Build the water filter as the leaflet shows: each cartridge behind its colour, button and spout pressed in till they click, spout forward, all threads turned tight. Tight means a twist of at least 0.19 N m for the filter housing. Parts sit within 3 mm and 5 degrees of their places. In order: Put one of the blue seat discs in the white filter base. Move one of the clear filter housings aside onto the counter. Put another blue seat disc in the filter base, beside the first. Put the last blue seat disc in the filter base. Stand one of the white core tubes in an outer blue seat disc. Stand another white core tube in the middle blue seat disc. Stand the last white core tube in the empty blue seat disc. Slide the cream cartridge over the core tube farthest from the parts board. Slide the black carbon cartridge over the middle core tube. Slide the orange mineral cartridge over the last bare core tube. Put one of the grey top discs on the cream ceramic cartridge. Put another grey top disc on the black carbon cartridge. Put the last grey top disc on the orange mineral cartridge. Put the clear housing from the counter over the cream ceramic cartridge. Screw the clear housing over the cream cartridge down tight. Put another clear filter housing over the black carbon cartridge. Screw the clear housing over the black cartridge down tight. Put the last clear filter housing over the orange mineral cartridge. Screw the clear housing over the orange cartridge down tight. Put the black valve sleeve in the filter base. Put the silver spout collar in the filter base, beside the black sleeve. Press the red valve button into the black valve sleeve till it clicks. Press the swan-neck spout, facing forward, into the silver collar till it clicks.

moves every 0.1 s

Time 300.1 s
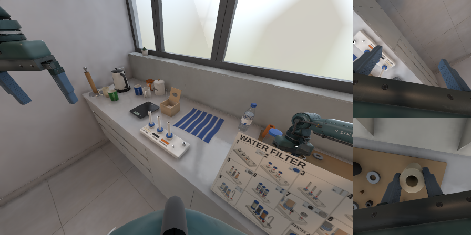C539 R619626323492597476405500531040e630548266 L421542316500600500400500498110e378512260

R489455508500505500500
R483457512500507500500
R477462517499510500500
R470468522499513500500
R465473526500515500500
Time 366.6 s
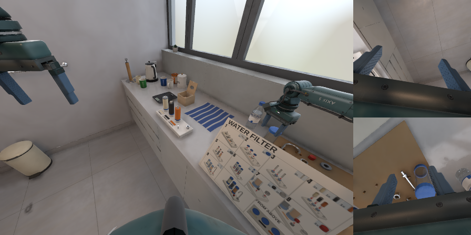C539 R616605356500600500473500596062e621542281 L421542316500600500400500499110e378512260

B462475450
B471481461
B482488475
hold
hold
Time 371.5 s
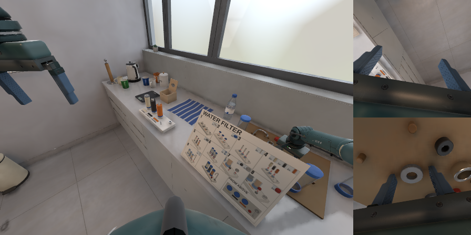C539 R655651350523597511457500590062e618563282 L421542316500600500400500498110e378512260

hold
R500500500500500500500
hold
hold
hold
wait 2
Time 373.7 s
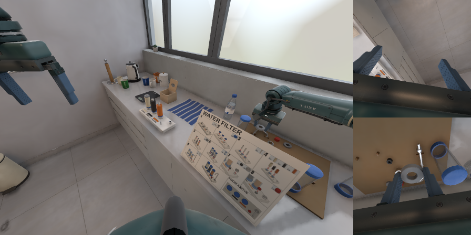C539 R610608366520596517434500575041e619543284 L421542316500600500400500498110e378512260

R470477511500495501500
R479484507500496501500
R487490504500497500500
R494496502
R498499501
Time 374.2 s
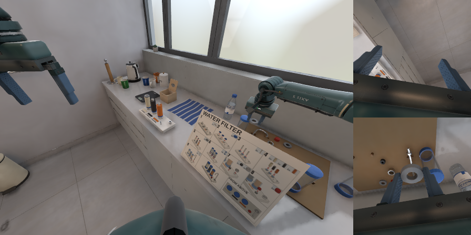C539 R602602369519597518430500571041e616540288 L421542316500600500400500498110e378512260

hold
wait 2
B501501501
B505505507
B514512518
B523520532
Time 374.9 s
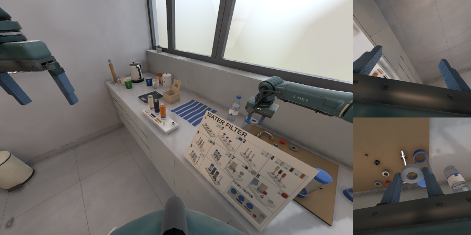C539 R602602369518597519430499571041e617540286 L420542316499600500400499498110e379512261

B531527543
B535532550
B537534552
B535533549
B531528543
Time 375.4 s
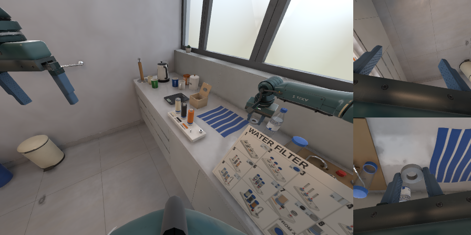C540 R602602369519597518430500571041e618540284 L421542316500600500400500498110e381512260

B524522533
B515513521
B507505510
B511502513
B525504527
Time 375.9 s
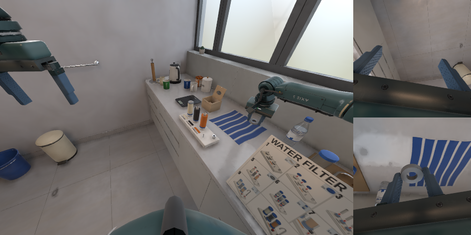C539 R602602369519596519430500572041e615540289 L421542316500600500400500498110e378512261

B541508544
B552511555
B556512559
B554511557
B545509548
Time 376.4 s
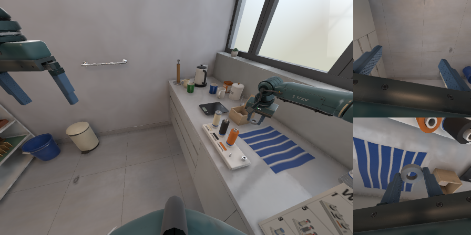C539 R602602369519597518430500571041e617540283 L421542316500600500400500498110e379512259

B531506534
B514503516
hold
hold
hold
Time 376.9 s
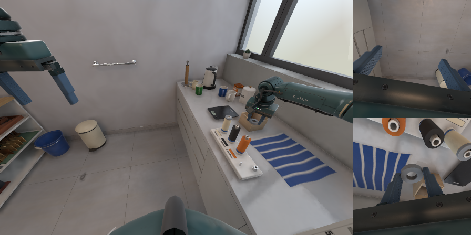C539 R602602369519597518430500572041e615540288 L421542316500600500400500498110e378512261

hold
hold
hold
hold
hold
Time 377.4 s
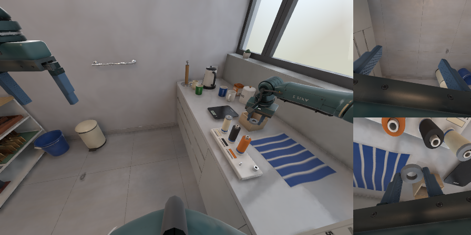C539 R602602369519597518430500571041e615540288 L421542316500600500400500498110e378512260

R496501502500498500500
R490503504500496500500
R481507507500492500500
R473510510500489500500
R471513512500488500500
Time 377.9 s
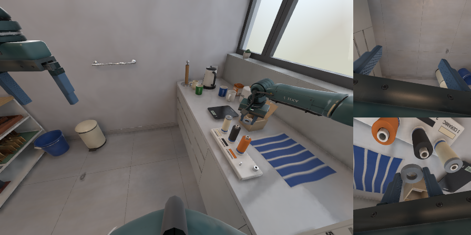C539 R593605372516597520422500562041e613541291 L421542316500600500400500498110e378512260

R474515511500489500500
R483513507500493500500
R491509503500497500500
R497505501500499500500
R499502500
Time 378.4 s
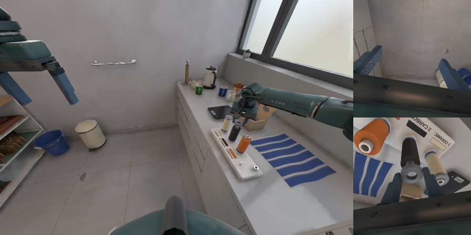C539 R587610375515597521417500555041e608544295 L421542316500600500400500499110e378512260

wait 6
R501500499
hold
hold
hold
hold
R500500501
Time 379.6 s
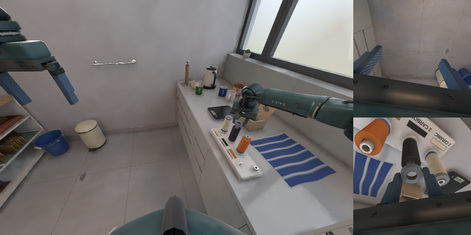C539 R587610375515597522417500555041e609544295 L421542316500600500400500498110e378512260

R500501501
R500503501500500501500
R500504500
R500505500
R500505500
